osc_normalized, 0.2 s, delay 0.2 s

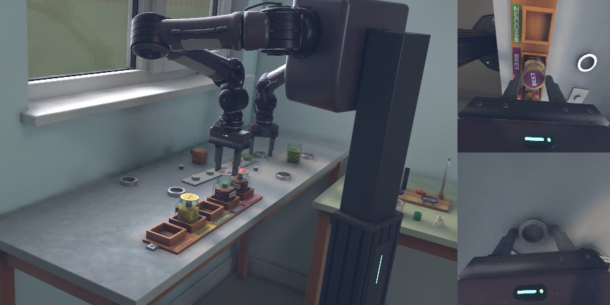R 578 -329 834, 0 0 -100, -48 -88 0, 70. L 281 146 938, 0 0 -100, 95 30 0, 46. Base. Camera -722 1136 1421, 68 -67 -29, -68 -73 9

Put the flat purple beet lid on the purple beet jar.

[-0.004, 0.007, 0.007, 0.000, 0.000, 0.000, -0.28, 0.005, -0.006, -0.003, 0.000, 0.000, 0.000, 0.23, 0.000, 0.000, 0.000]
